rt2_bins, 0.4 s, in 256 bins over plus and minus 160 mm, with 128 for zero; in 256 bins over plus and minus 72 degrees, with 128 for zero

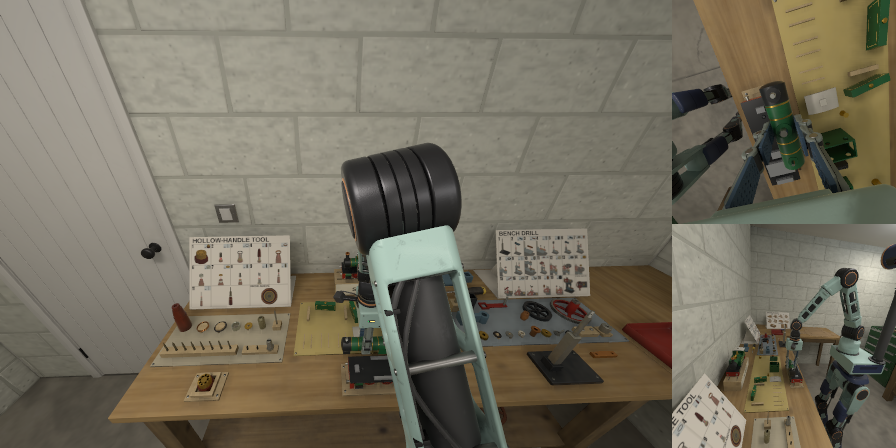R 435 32 126, 2 0 -100, 100 0 2, 36. Base. Camera 11 132 759, 88 -3 -48, -3 -100 0

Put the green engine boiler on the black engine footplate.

0 99 109 121 128 128 128 208 128 128 128
